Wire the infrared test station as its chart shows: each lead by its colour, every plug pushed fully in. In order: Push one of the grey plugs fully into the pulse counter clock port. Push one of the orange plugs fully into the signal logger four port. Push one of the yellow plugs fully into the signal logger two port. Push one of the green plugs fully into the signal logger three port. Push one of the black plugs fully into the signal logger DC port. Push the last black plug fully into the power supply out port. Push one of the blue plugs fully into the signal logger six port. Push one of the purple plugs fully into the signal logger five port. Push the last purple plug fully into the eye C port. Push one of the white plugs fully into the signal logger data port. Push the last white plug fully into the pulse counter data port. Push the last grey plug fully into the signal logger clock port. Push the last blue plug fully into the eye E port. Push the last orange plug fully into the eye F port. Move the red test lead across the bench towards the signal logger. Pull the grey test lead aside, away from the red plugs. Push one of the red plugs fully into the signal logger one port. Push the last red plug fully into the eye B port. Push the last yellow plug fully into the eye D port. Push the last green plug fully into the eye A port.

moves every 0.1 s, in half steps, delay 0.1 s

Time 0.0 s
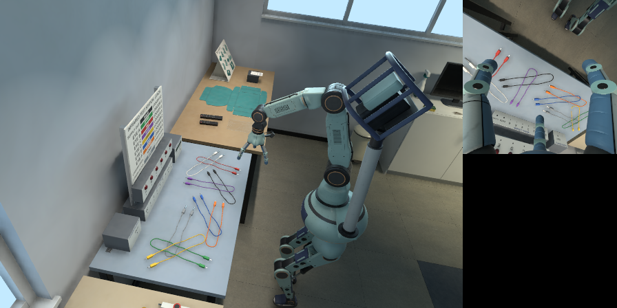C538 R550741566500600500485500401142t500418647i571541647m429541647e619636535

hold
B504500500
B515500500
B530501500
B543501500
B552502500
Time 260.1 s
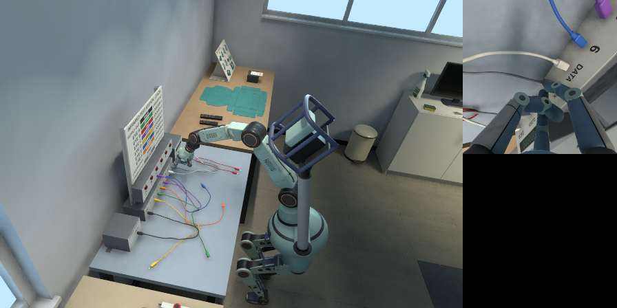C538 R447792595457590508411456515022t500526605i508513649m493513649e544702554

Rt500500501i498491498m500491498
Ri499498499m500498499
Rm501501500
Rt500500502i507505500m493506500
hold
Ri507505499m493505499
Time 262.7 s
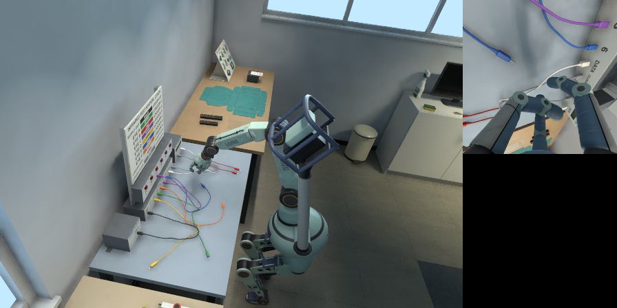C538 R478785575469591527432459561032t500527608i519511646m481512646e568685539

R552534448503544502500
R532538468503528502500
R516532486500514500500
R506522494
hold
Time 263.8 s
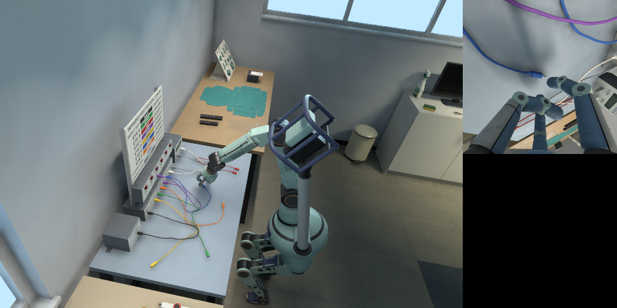C538 R489796565476590536451457576032t500526608i519511646m481512646e570684535

R499536497
R500526500500498500500
R500518500
R500510500
R500506500
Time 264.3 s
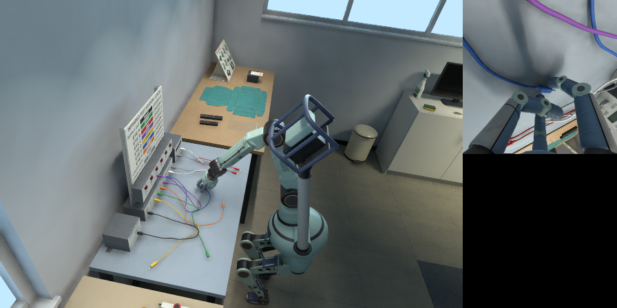C538 R489805564474590535446457572032t500527608i519511646m481512646e565686536

hold
Ri501500501
Ri502500501
Ri503500501
hold
R501500503500498500500i504500502
R501496506i505500502
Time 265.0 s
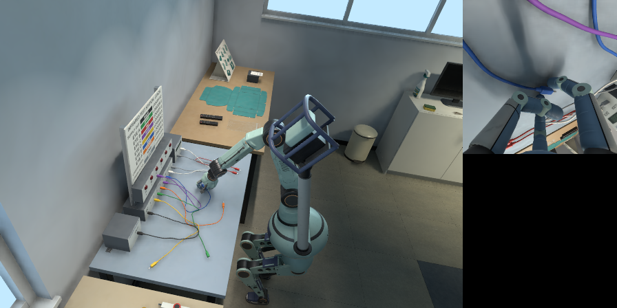C538 R489806564474590535446457572032t500527608i519512646m481512646e564686536

R501496506500498500500i504500502
Ri501500500
Ri497500499
hold
Ri492497499m506496501
Ri488494496m510494497
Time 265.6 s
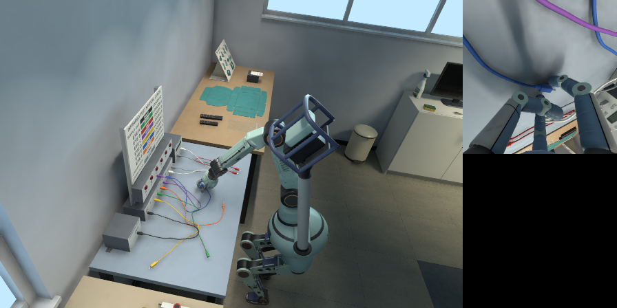C538 R489805565473590534445456572033t500527608i521511647m481512646e565686536

Ri488494496m510494497
Ri488494495m512493495
Ri489494495m511494495
Ri488495494m512495494
hold
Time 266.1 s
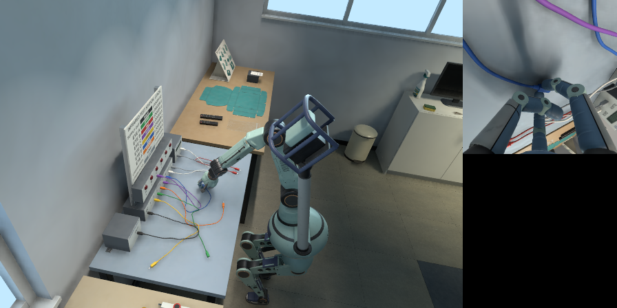C538 R489805565473590534445456572019t500527608i512505645m488505645e565686536

Ri488498494m510498495
Rt500500498
hold
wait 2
R503474509498498499500
R508444522498496499500
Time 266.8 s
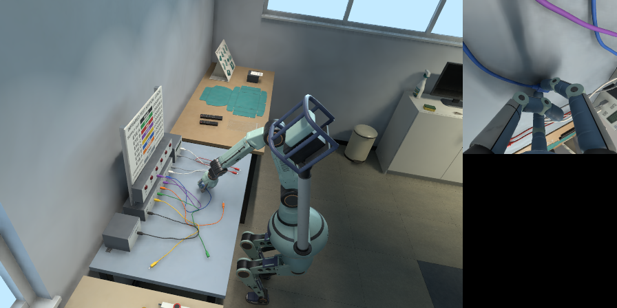C538 R489805565473590534445456572018t500527606i512504644m489504644e565686536

R512430529494492501500
R510432528493488500500
R505458518496492500500
R501486506
hold
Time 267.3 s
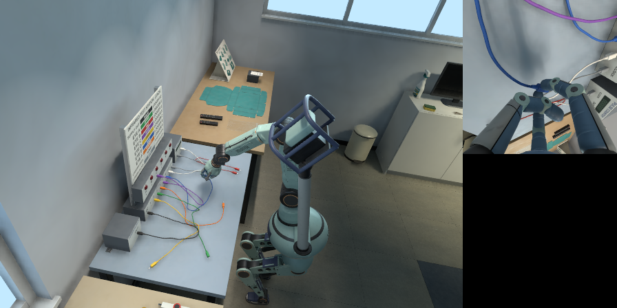C538 R491790571471591529440459569018t500527606i511503644m488503644e577682535

hold
R500466512494490501500
R497430524489480502500
R487410525486474503500
R468404520482466505500
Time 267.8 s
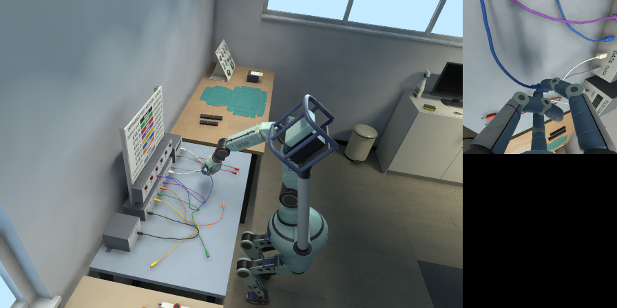C538 R491783573469592523436462566018t500527606i511503644m488503644e581681535

R447410509481462507500
R429422500482462510500
R412452493482462513500
R398478492483464515500
R394508491486468515500
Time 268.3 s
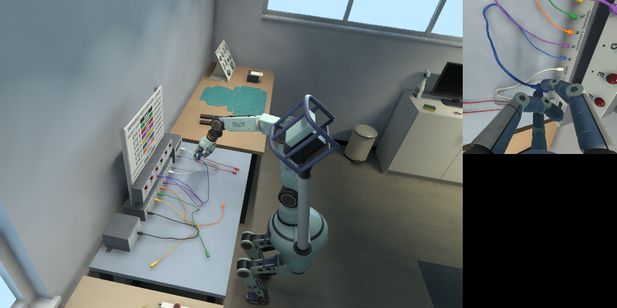C538 R475761574458591495419465547018t500527606i511503644m488503644e575682538

R396528492488472516500
R405536496491478513500
R418534498494486510500
R445526500497494505500
R466520502
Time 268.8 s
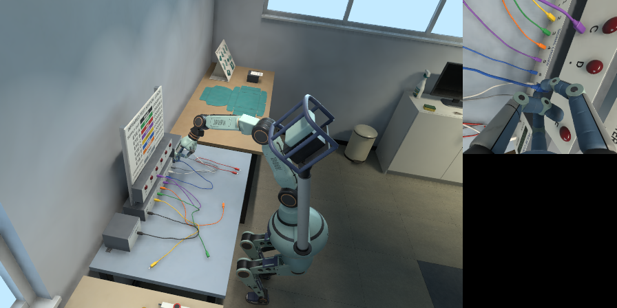C538 R451765572452585477414460532018t500527606i511503644m488503644e554694549

R482512503
hold
R497502501
hold
hold
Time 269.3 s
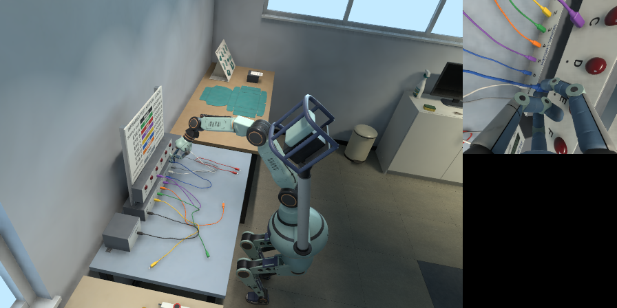C538 R444768573451584475414459531018t500527606i511503644m488503644e550697551

hold
hold
hold
R500500504t500500501
R499498509t500500502
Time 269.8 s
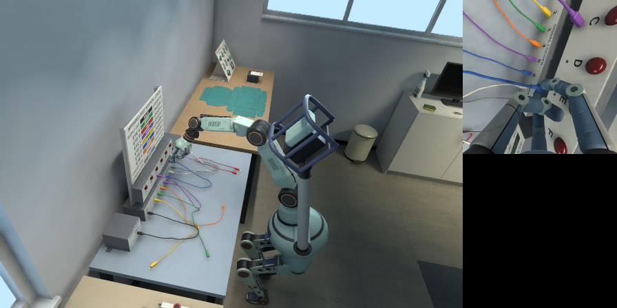C538 R444768573451584475414459531018t500527606i511503644m488503644e550697551

R501498510
R501498510t500500498
R497498505
R493500503
R492500502
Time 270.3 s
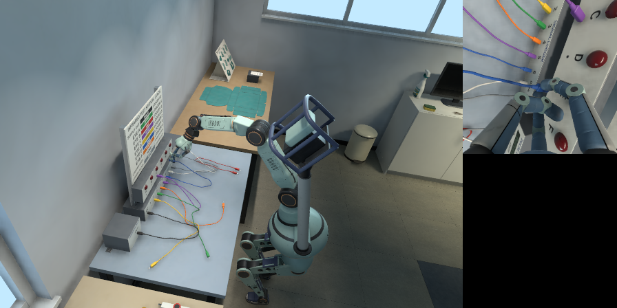C538 R443768575451584475414459531018t500527605i511503644m488503644e549698552

R492500502497500498500
R491502503483500501500
R490504505468500506500
R490502508462500507500
R491502506468500506500
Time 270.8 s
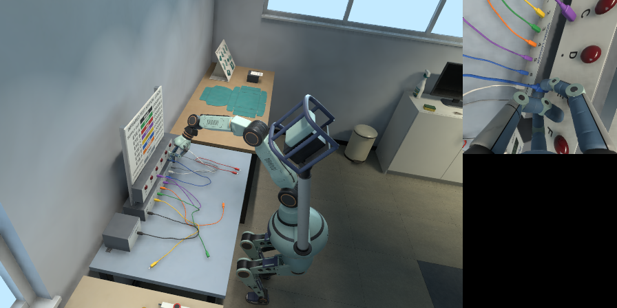C538 R441768575451581468414462535018t500527605i511503644m488502644e546701556

R492502502500500500500
R493500496535500494500
R493496488552500493500
R491496492549500494500
R493498500510500499500
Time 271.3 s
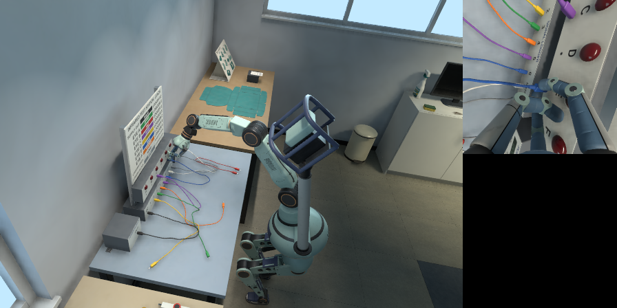C538 R440768576452583473414461532017t500527605i510500643m488500644e546701554

R496502507471500505500
R495506511452500507500
R496504507457500508500
R494500501492500502500
R493498496525500497500
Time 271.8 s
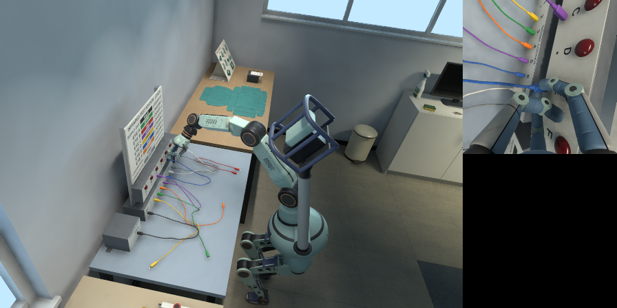C538 R439768576449576458415465539017t500527605i510500643m488500644e544704559

R498496492534500496500
R503498495527500496500
R502500497516500498500
R501500498
R500500500
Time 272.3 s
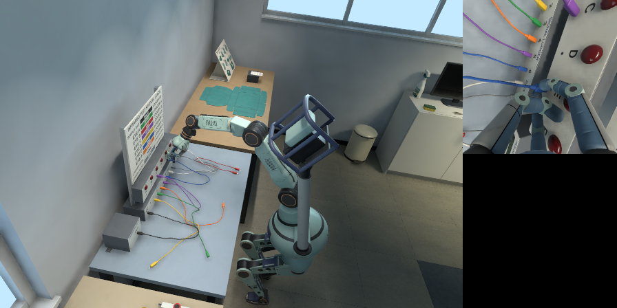C538 R440767576452584475414460531017t500527605i510501643m487501644e546701553

hold
hold
hold
hold
hold
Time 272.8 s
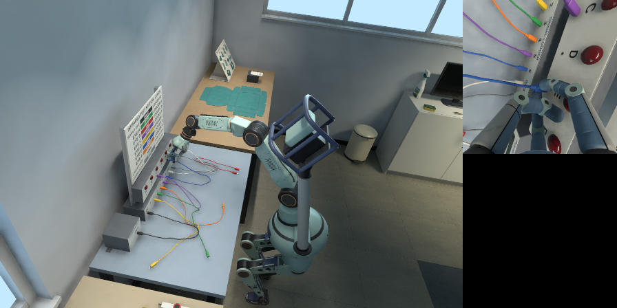C538 R440767576452584475414460531017t500527605i510501643m487501644e546700553

hold
hold
hold
hold
hold
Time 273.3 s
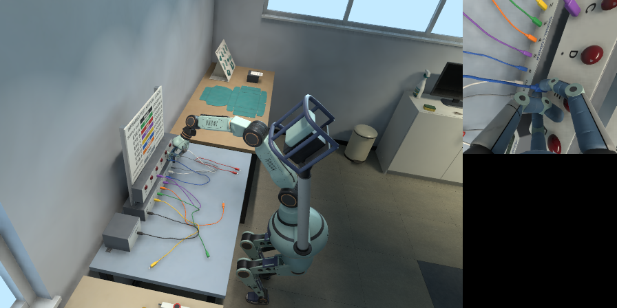C538 R440767576452584475414460531017t500527605i510501643m487501644e546700553

hold
Rt500500501i501502499m500502499
Ri507504499m493504499
Rt500500502i507504499m493504499
Rt500500502i507504499m493504499
Ri506505501m495505501
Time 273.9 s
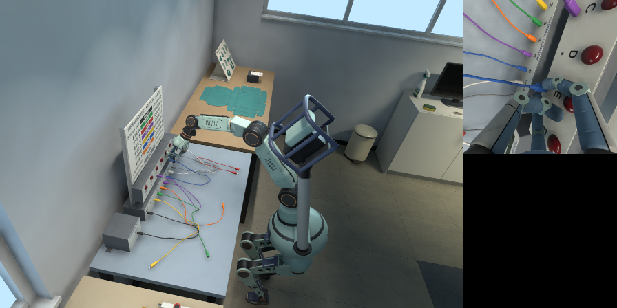C538 R440767576452584475414460531025t500527606i516505642m482504643e546700553

Rt500500498i502504503m500504502
Ri498503503m502503503
Ri497501503m504501503
hold
Rm502500501
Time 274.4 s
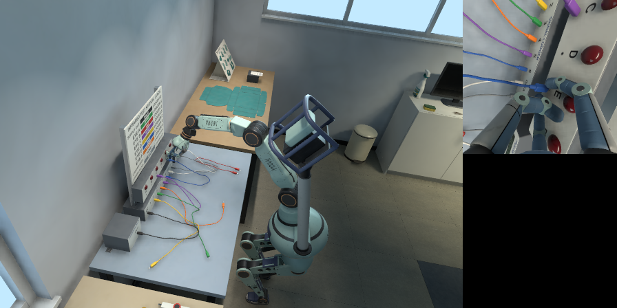C538 R440768576452584475414460531029t500527605i517509645m482509646e546700553

Rt500500501i499500501
hold
R504498500t500500502
R524494499t500500502
R542488498t500500502
R532488499
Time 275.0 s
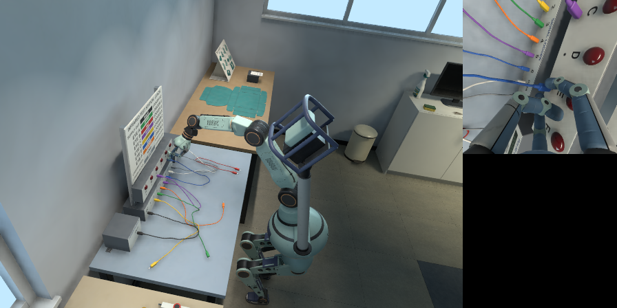C538 R442767576452584475414460531028t500527607i516509647m483509647e548699553

hold
hold
hold
Ri492496501m509496500
Rm508496501
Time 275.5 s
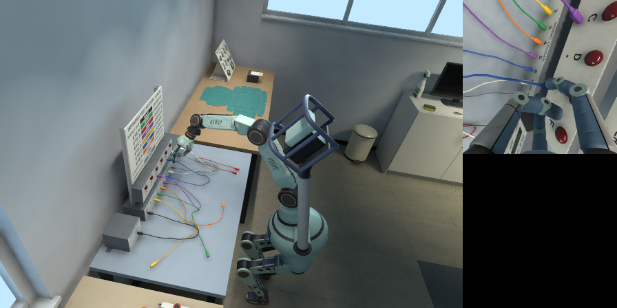C538 R446766576452584475414460531027t500527608i516509647m483509647e551696552

Ri492495500m508496500
Ri495497499m505497499
hold
hold
hold
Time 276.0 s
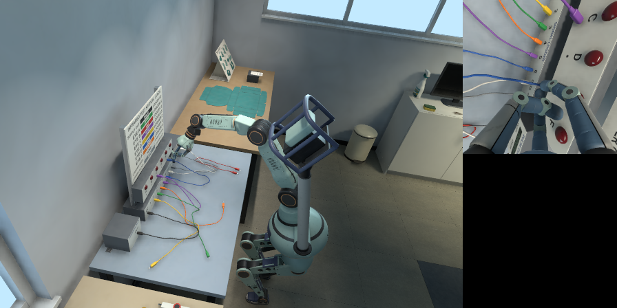C538 R446766576452584475414460531014t500527608i508504647m492505647e551696552

Rt500500499
Rt500500498
Rt500500498
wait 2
R497506498t500500501
R495510497
R492508497t500500502
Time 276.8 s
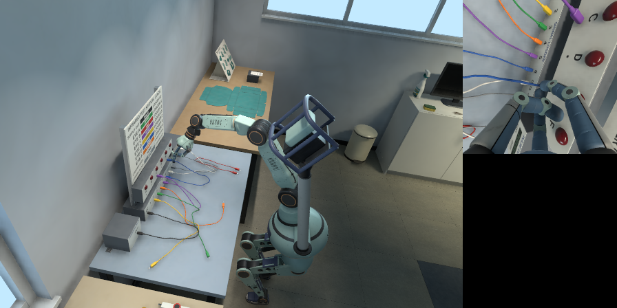C538 R445767575452584475414460531014t500527606i508504647m492504647e551697552

R490502501
R487498501t500500498m501500500
R484496502i499502499m502502500
R483498504i498506500m503505501
R482500503i497511501m504510502
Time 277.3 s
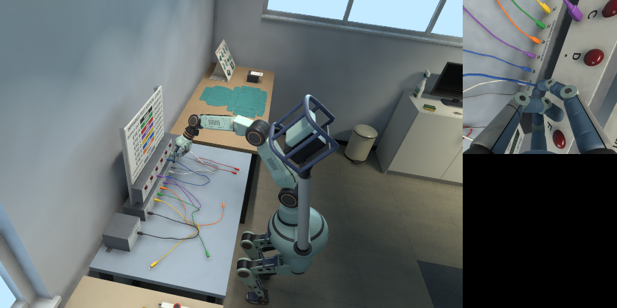C538 R443766576452584475414460531012t500527605i508499645m492499645e549698552

R484502502i498515503m503514503
R486502500t500500501i500516504m501516504
hold
R487502501502500501500t500500502i499506502m501507500
Rt500500502i499509502m501510499
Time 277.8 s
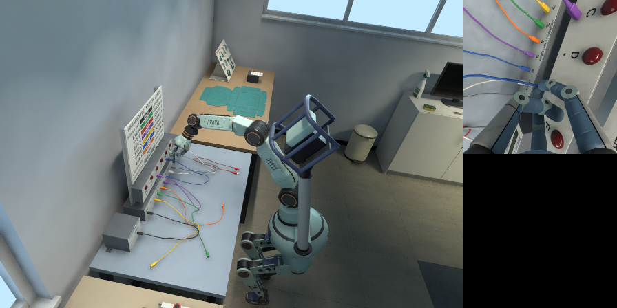C538 R442766576452584475414460531012t500527606i507501646m493500647e548699553

Ri499512503m501514499
Rt500500498i500516504m501516500
R498502499i502518505m500516502
R514502497i504519505m500516504
R516490505
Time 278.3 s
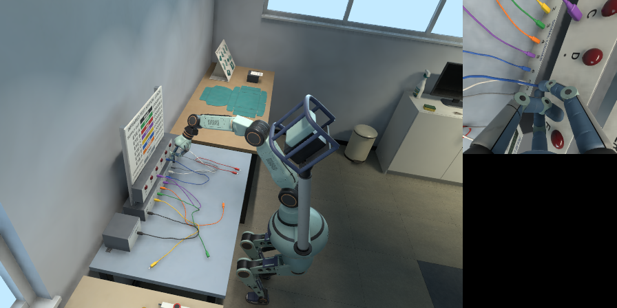C538 R443766576452584475413460531014t500527605i507504647m492506645e548699553

R501468524i500497498m501495501
R493460533t500500501i498490496m501488500
R495478523i498489496m501490499
Rt500500502i499497499
Rt500500502
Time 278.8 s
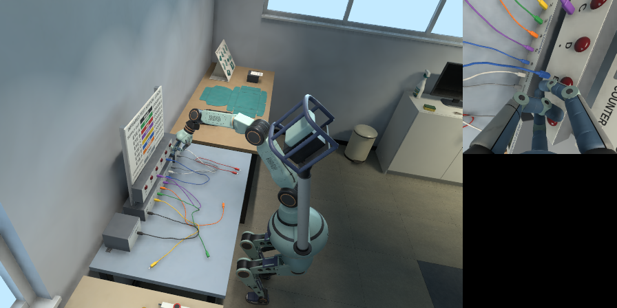C538 R444760581452584475414460531013t500527606i507502646m492503647e549699554

hold
Rt500500499i507505500m493505500
Rt500500497
Ri507505500m493505500
Ri509505501m492505500
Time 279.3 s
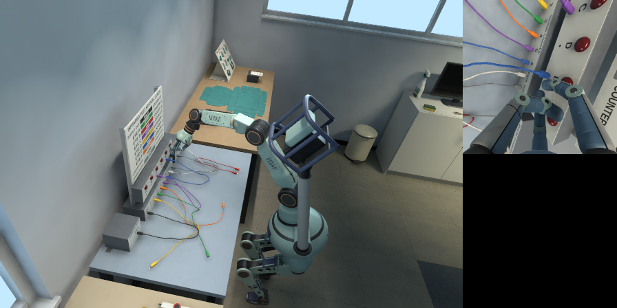C538 R444760580452584475414460531021t500527605i512507646m487507647e549699554

hold
Rt500500501i505503500
Rt500500502
Rt500500502
Rt500500502
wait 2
R523496491499504497500
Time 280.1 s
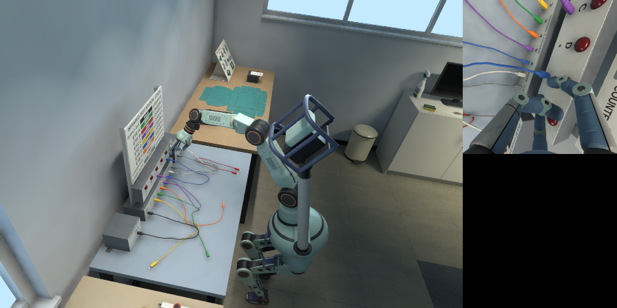C538 R444760580452584475414460531032t500527607i520511646m481511647e549699554

R547492478500510493500
R570496462501522487500
R582506450504534479500
R586514444503540476500
R583518441505542477500
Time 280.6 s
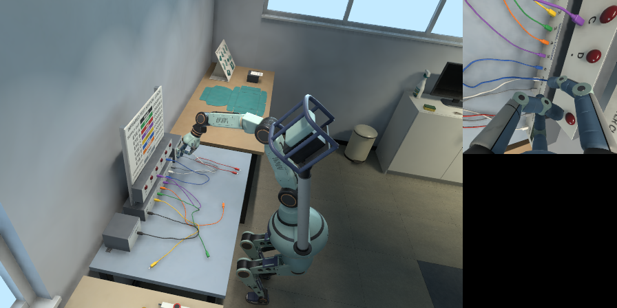C538 R458761573457589484417467544032t500527607i520511646m481511647e561689545

R579524439507542478500
R579526437509544479500
R579530437510546480500
R577532440511546483500
R575534439511546486500
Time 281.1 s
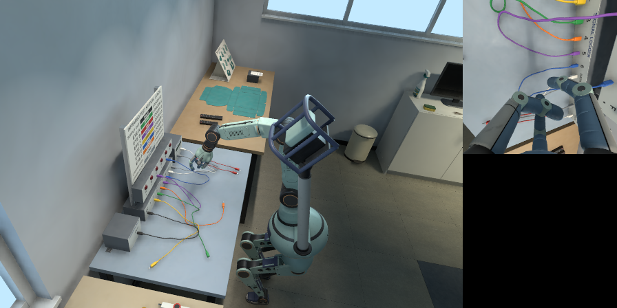C538 R480768557471596505436477574032t500527607i520511646m481511647e578681535

R573536438512546489500
R573540438514548490500
R572544439517548492500
R569546444518546495500
R566550445519546496500
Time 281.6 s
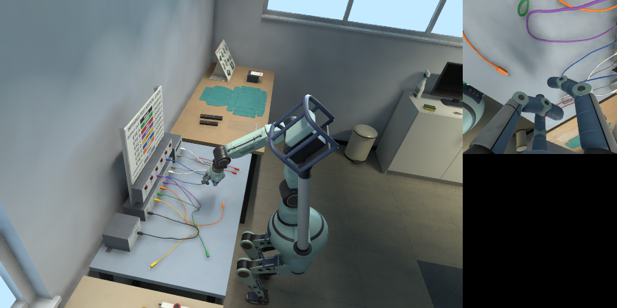C538 R501778541488595527471470591033t500527607i520511646m481511647e585680534

R556552453518542497500
R544552462514536500500
R530544476509524501500
R515532488503510499500
R505518496
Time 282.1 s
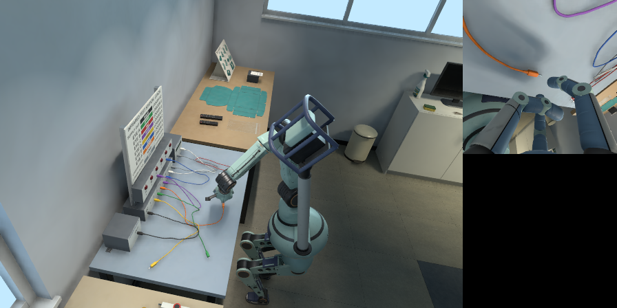C538 R515792529500590543502457590032t500527607i520511646m481511647e576682531

hold
hold
hold
R503524499500496500500
R504546498500492500500
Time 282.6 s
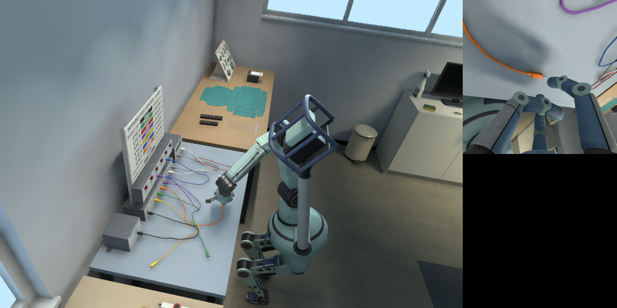C538 R516795529501590543502457590032t500527607i520511646m481511647e575682531

R502546497
R501536498
R502528501
R500518500
R500510500
